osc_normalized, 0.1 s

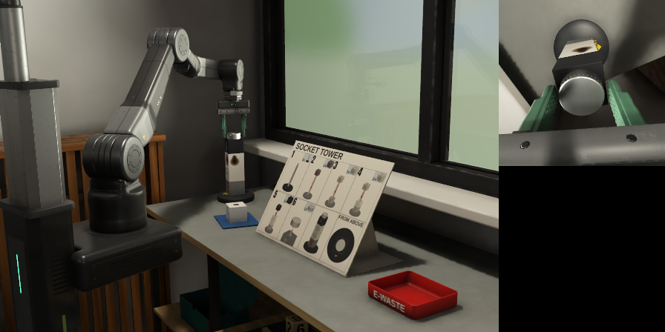R 713 236 240, 0 0 -100, -80 60 0, 56. Base. Camera -772 -1286 575, 70 68 -21, 69 -72 -2

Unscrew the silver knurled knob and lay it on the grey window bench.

[0.000, 0.003, 0.001, -0.001, -0.001, -0.333, -0.02, 0.000, 0.000, 0.000]
